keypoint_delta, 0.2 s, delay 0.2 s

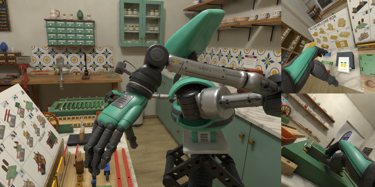R -245 447 1445, -75 65 -14, -62 -76 -18, 2, tips 16 38 125, 24 56 125, 7 55 125, -10 43 56, -22 41 51. L -55 236 387, -1 100 0, 72 1 69, 96, tips 15 12 123, 21 -106 124, 4 -106 125, -13 -107 122, -28 -104 102. Base. Camera 1366, 0 25 97, 100 -2 0

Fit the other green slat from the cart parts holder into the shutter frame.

R493496499509508501513516503t500513496i499494498m500494497r500500500l501500501 L500500500 B500500500
